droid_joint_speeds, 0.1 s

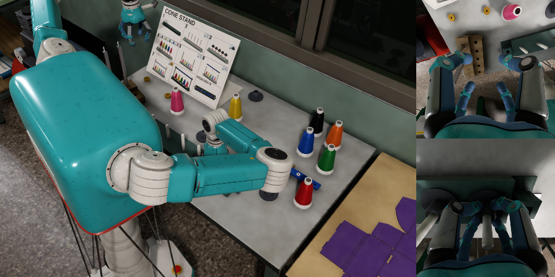R joints 68 32 -84 105 -111 79 31, 362 -83 53, -1 -1 -100, -54 -84 1, 21, tips 0 -15 122, 18 0 122, 0 20 122, -17 0 122. L joints 68 95 -51 120 -73 95 -5, 360 392 325, 1 0 -100, 66 -75 0, 58, tips 0 35 123, 35 0 123, 0 -36 123, -36 0 123. Torso joints 504. Base. Camera -171 -786 1116, 40 56 -72, 81 -59 -1

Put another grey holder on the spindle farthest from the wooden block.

[-0.02, -0.02, -0.01, -0.05, -0.01, -0.02, -0.03, 0.95, 0.000, 0.000, 0.000, 0.000, 0.000, 0.000, 0.000, 0.000, 0.000, 0.000, 0.000, 0.000, 0.00, -0.02, -0.01, -0.03, -0.01, 0.01, -0.01, 0.54, 0.000, 0.000, 0.000, 0.000, 0.000, 0.000, 0.000, 0.000, 0.000, 0.000, 0.000, 0.000, 0.000, 0.000, 0.000, 0.00]
